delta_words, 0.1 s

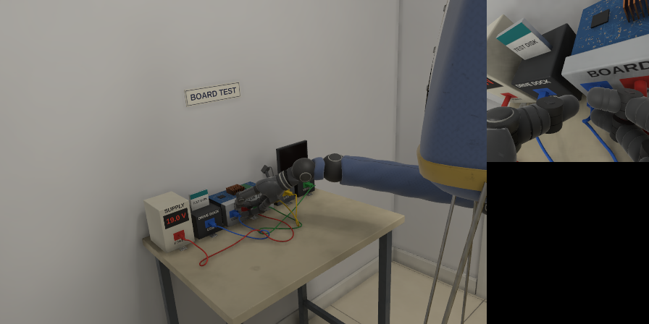R -66 501 1138, -84 49 22, 51 61 60, 9, tips 0 0 170, 15 27 160, -15 37 177. Base. Camera 585, -3 29 96, 100 10 0

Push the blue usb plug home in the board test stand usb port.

R left 6 up 2 away 7 tipaway 1 ccw 1 tipleft 2 open 36t500468506i500516514m500514499 B500500500
